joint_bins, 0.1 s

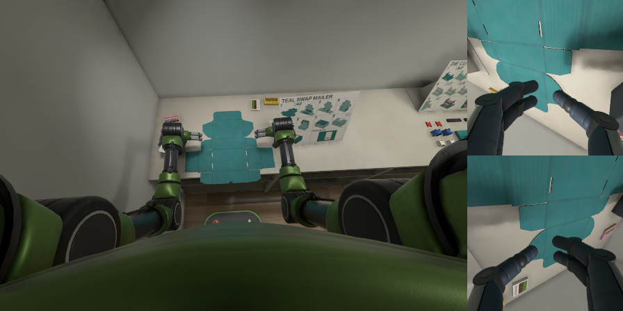R joints 2 4 84 -8 -68 -89, 567 -177 109, 29 53 -80, -18 85 50, 19, tips 0 -19 146, 12 18 147, -12 18 147. L joints 1 5 84 -8 -69 -88, 568 171 109, 29 -53 -80, 19 85 -50, 19, tips 0 19 145, 12 -17 147, -12 -17 147. Torso joints 797. Base. Camera 91 -3 978, 38 -2 -92, -6 -100 0

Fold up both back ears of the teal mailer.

126 129 118 125 136 132 40 128 128 128 128 128 128 128 128 128 127 130 117 125 136 132 40 128 128 128 128 128 128 128 128 128 128 128 128 128
